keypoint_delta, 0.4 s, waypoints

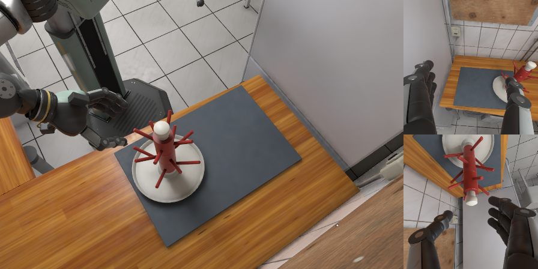R -164 602 312, 68 72 16, -23 1 97, 66, tips 0 -43 145, 23 40 147, 0 41 147, -23 40 147. L 77 533 671, 52 42 -75, -83 1 -56, 126, tips 0 76 145, 23 -74 147, 0 -74 147, -23 -74 147. Base. Camera 1846, 3 90 43, 100 -4 0

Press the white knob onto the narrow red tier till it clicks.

done
